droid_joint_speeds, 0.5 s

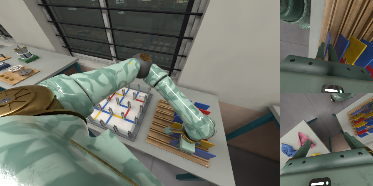R joints 115 -20 68 96 3 154 30, 403 -413 460, 0 0 -100, 0 100 0, 110. L joints 91 8 -111 105 102 -84 53, 357 -12 80, -1 0 -100, 94 33 0, 14. Torso joints 325. Base. Head 41 48. Camera 131 51 592, 51 44 -74, 65 -76 0

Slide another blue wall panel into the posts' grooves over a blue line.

[0.00, 0.00, 0.00, 0.00, 0.00, 0.00, 0.00, 0.00, -0.03, -0.01, -0.01, -0.02, -0.03, 0.01, -0.01, 1.00, 0.000, 0.000, 0.000, 0.000, 0.00, 0.00]
